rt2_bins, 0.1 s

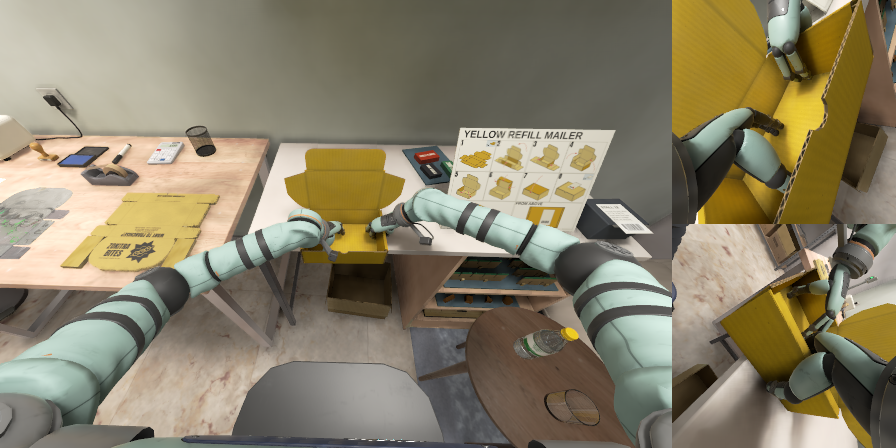R 522 -116 17, 27 -1 -96, -1 100 -1, 11, tips 13 24 104, 18 47 105, 3 48 105. L 491 20 14, 3 -1 -100, -87 50 -3, 81, tips 13 7 103, 18 -89 104, 3 -89 106. Base. Head 1 47. Camera 102 2 573, 64 2 -77, 2 -100 0

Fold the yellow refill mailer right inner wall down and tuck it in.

0 128 128 128 136 128 128 255 128 127 129 128 128 128 128 128 128 128 128 128 128 128 128 39 128 128 128 128 128 128 128 128 128 128 128 128 128 128
